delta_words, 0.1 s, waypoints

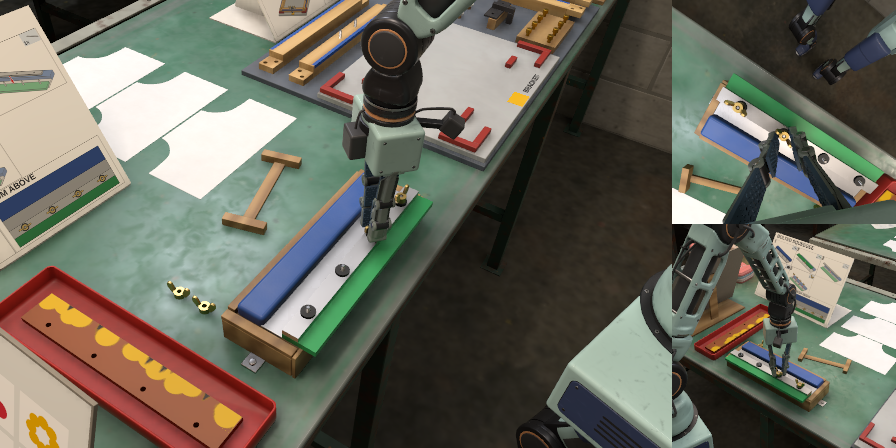R 85 607 624, 0 100 -1, 29 -1 -96, 20. Base. Camera 1520, 4 70 71, 100 -5 0

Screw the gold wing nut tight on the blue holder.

R right 1 down 1 near 1 ccw 34 open 24 B500500500
